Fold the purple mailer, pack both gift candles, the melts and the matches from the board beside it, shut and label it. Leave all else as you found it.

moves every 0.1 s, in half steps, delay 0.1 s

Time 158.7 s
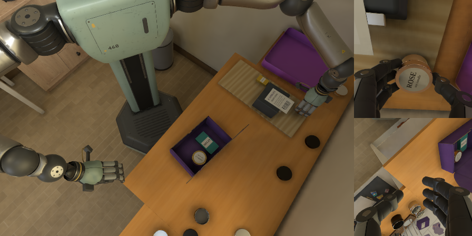C569 R445699270553585498581451533034t500474645i523525647m500525646r477525647e340621303 L654726351508599493565500576057t500540645i523472647m500464646r477473646e598622402

L496432501i500510498m500510499
L497406502
L479402499
L452414497499502498500
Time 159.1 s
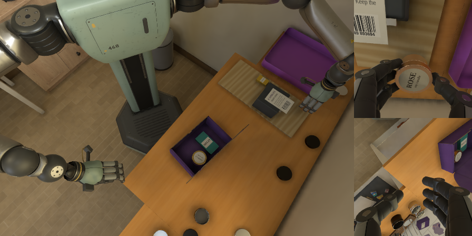C569 R445699270553585498581451533034t500474645i523525647m500525646r477525647e340621303 L654713351508599493565500576057t500539645i523473647m500464646r477473647e598617406

L422444495
L402476495499504498500
L393498493497504500500
L387504492497504500500
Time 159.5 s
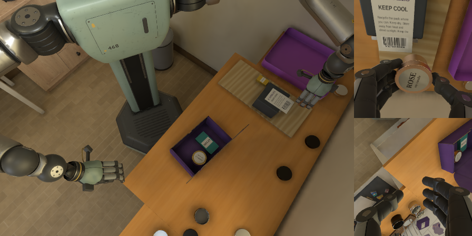C569 R445699270553585498581451533034t500474645i523525647m500525646r477525647e340621303 L640701350510599492567500575057t500539645i523473647m500464646r477473647e598615419

L385504493499504498500
L385502493496506498500
L389502495496506498500
L388502494497504500500
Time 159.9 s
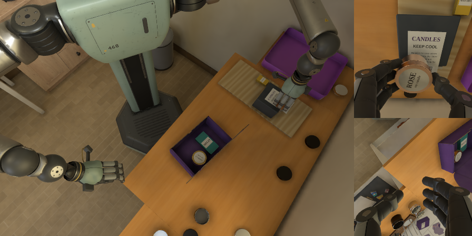C569 R445699270553585499581451533034t500474645i523525647m500525646r477525647e340621303 L616702348511599490569500572057t500539645i523473647m500464646r477473647e596618427

L390502492497504500500
Re500500497 L389504491499504498500e505488473
L392502485499504498500e505482455
L395500476500504500500e509478434
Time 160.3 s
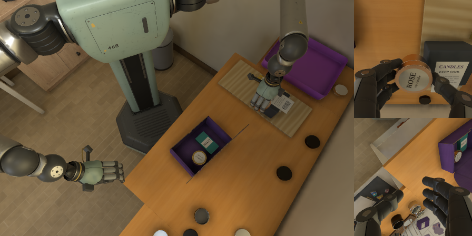C569 R445699270553585499581451533034t500474645i523525647m500525646r477525647e340621303 L592703346513598487571500570057t500539645i523473647m500464646r477473647e597617425

L396500467501504502500e508476413
L400498456501504502500e502474392
L405498447502504503500e492474377
L407496443e481476372
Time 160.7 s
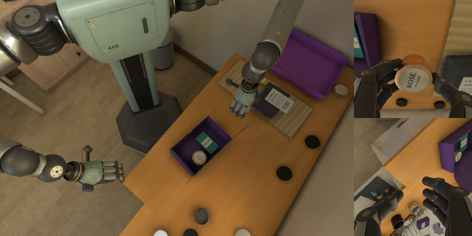C569 R445699270553585498581451533034t500474645i523525647m500525646r477525647e340622303 L570704339513598487573500568057t500539645i523473647m500464646r477473647e598612407

L407496443502502503500e472474377
Re503496498 L407496443502504503500e461468378
L409494442502504503500e452468383
L411496445e446480392
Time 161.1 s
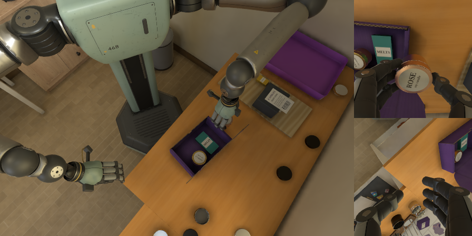C569 R445699270552585499581451533034t500474645i523525647m500525646r477525647e340621303 L549703326510599489575500566057t500539645i523473647m500464646r477473647e592606379

L410498443502502503500e442490400
L410498443502504503500e438494408
L409496442502504503500e432498413
L410496443e428496421
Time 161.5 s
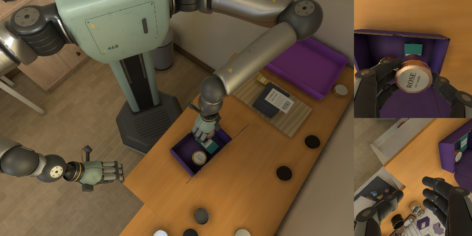C569 R445699270553585498581451533034t500474645i523525647m500525646r477525647e340621303 L529703313508599491576499565057t500539645i523473647m500464646r477473647e579602356

L430496456500502503500e436492441
L467498480e470492475
L494498499
L505498506
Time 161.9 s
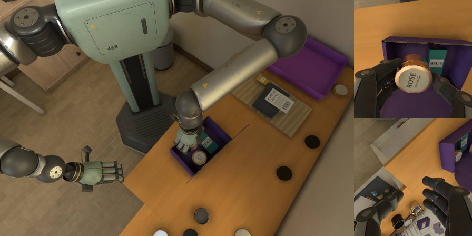C569 R444699269553585499581451533034t500474645i523525647m500525646r477525647e340621303 L514703303507599492577500564057t500539645i523473647m500464646r477473647e567601344

hold
L501498502
hold
L501500502
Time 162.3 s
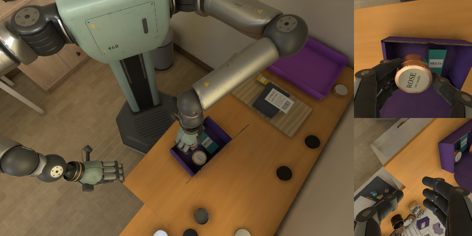C569 R445699270553585498581451533034t500474645i523525647m500525646r477525647e340621303 L515703304506599491577500564057t500539645i523473647m500464646r477473647e567601344

L504500502
hold
hold
hold
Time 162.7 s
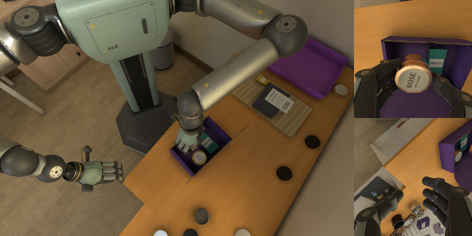C569 R445699270553585499581451533034t500474645i523525647m500525646r477525647e340621303 L515703303507599492577500564057t500539645i523473647m500464646r477473647e568601344

L498534501
L500570500500498500500
L500586500
L501580502e486550483
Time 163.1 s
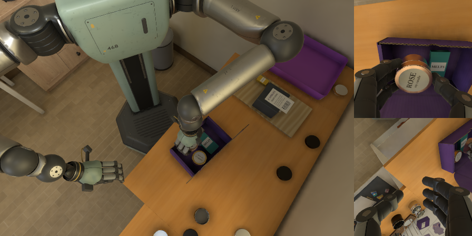C569 R444699270553585498581451533034t500474645i523525647m500525646r477525647e340621303 L515711303507599492577500564057t500539645i523473647m500464646r477473647e567606342

L501564504
L501544504
L501528504
L501520504
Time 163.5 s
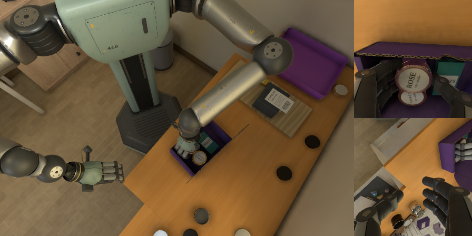C569 R445699269553585499581451533034t500474645i523525647m500525646r477525647e340620303 L515725303507599492577500564057t500539645i523473647m500465646r477473647e565615340

L501512502
hold
hold
L500500503508500507500
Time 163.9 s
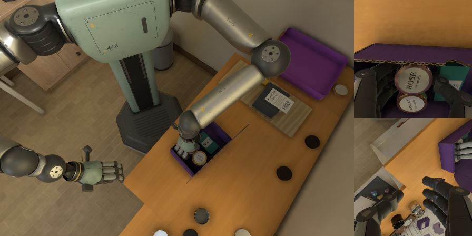C569 R445699270553585499581451533034t500474645i523525647m500525646r477525647e340620303 L515728303507599492577500564056t500538645i523473647m500465646r477474647e565617340

L498500504514500512500
hold
L501500504502500503500
L501498504
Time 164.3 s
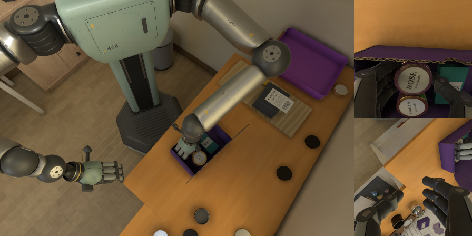C569 R445699269553585499581451533034t500474645i523525647m500525646r477525647e340620303 L515728303502600499577500564056t500538645i523473647m500465646r477474647e566618340

hold
L501500502t500487498i500507498m500507499r500507498
Lt500495500i500503500m500502500r500502500
Lt500501500i500499500m500499500r500499500
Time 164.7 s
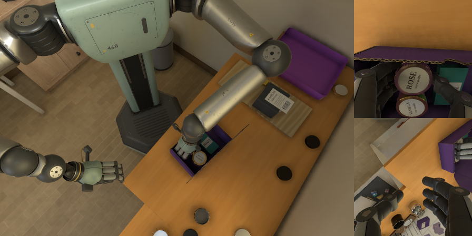C569 R445699270553585499581451533034t500474645i523525647m500525646r477525647e340620303 L515728303501600499577500564056t500539645i523473647m500465646r477474647e566618340

hold
Lt500501500i500499500m500499500r500499500
Lt500501500i500499500m500499500r500499500
Lt500503500i500497500m500497500r500497500
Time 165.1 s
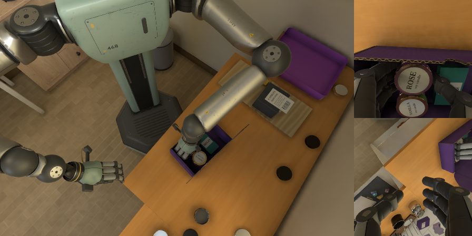C569 R445699269553585499581451533034t500474645i523525647m500525646r477525647e340620303 L515729303501600499577500564060t500541645i523471647m500463647r477472647e566618340

Lt500507500i500491500m500494500r500491500
Lt500508500i500486499m500492500r500486499
Lt500505500m500495500r500487499
Lt500501500m500498500r500492500
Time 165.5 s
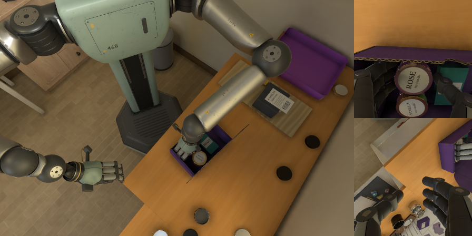C569 R445699270553585499581451533034t500474645i523525647m500525646r477525647e340620303 L515729303501600499577500564072t500546645i523461647m500457647r477462647e566618340

Lt500499500i500498500r500497500
L500490503t500498500m500501500
L500452503t500498500
L501410502t500498500e509442511
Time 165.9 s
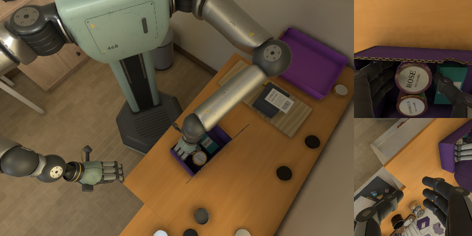C569 R445699269553585499581451533034t500474645i523525647m500525646r477525647e340620303 L515727303501600499577500564072t500546645i523457647m500457647r477457647e566618340

L505392506e512426519
L514394515
L540426532499502498500
L571464551498502497500
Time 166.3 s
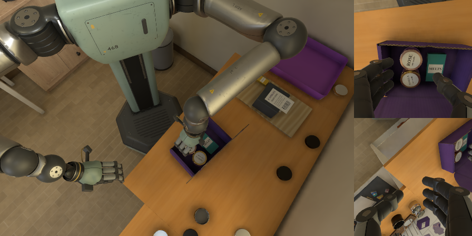C569 R444699270553585499581451533034t500474645i523525647m500525646r477525647e340621303 L517705305501600498577500564070t500545645i523457647m500457647r477457647e569604345

L589488565496502498500
L591498568495502497500
L590502569496502495500e557502590
L587504569496502495500e554504598
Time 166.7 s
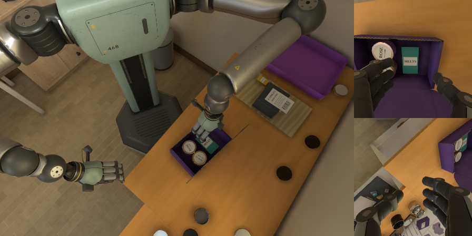C569 R445699270553585499581451533034t500474645i523525647m500525646r477525647e340621303 L536703318504600494578501563070t500545645i523457647m500457647r477457647e583602363

L587504569495502497500e549512609
L589504568496502495500
L587502566496502495500
L589502568495502497500
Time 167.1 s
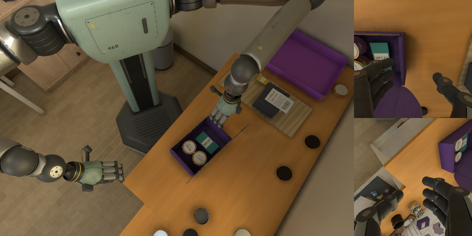C569 R445699270553585499581451533034t500474645i523525647m500525646r477525647e340621303 L555703333507599491579500561070t500545645i523457647m500457647r477457647e594604387

L589502568
L585502570498502497500
L583502570
L580500572500502500500
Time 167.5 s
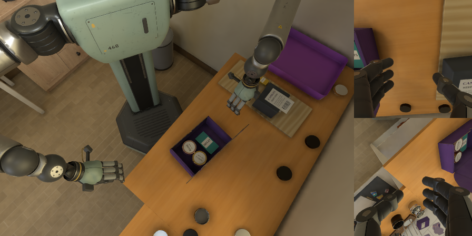C569 R445699270553585499581451533034t500474645i523525647m500525646r477525647e340621303 L574704348508599488580501560070t500545645i523457647m500457647r477457647e598613417

L576500575503502500500
L576500578506502501500
L574498579508502504500e473520572
L574498584509504505500e474502561
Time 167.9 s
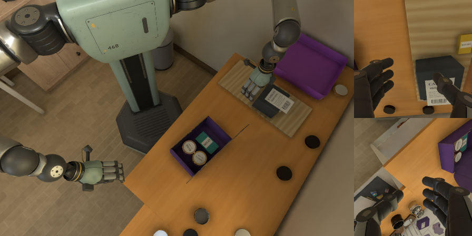C569 R445699270553585498581451533034t500474645i523525647m500525646r477525647e340621303 L591704364507599490581500559070t500545645i523457647m500457647r477457647e592623441

L572496586509504505500e477486551
L572496586508502504500e481478540
Re500498497 L570496583508502504500e484474528
Re500500497 L566496578508502504500e489474519
